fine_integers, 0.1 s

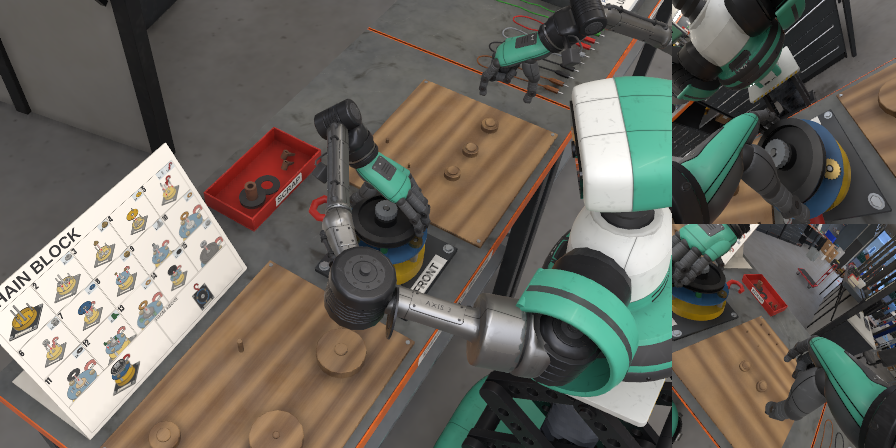R 363 -264 1104, 1 0 -100, 94 34 1, 47, tips 15 4 124, 15 89 126, 7 43 74, -10 40 66, -21 39 59. L 428 69 1007, 0 0 -100, 99 15 0, 96, tips 14 26 115, 21 -117 116, 4 -115 120, -13 -112 118, -28 -109 99. Base. Camera 23 837 2048, 35 -53 -77, -83 -56 0
36262,-26407,110385,17978,25665,172,4705,1486,428,12431,1462,8933,12555,659,4332,7386,-1029,3964,6571,-2115,3909,5925,42840,6850,100733,20474,23810,0,9600,1440,2644,11537,2139,-11658,11646,357,-11506,12004,-1302,-11216,11837,-2831,-10936,9887,0,0,0

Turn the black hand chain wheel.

36244,-26400,110400,17976,25666,167,4727,1502,451,12434,1455,8977,12546,660,4333,7370,-996,3977,6545,-2073,3899,5919,42862,6842,100898,20682,23632,-1,9600,1040,3644,10537,2139,-13058,10546,357,-12806,10904,-1202,-12716,10737,-2931,-12136,8787,-10,3,0
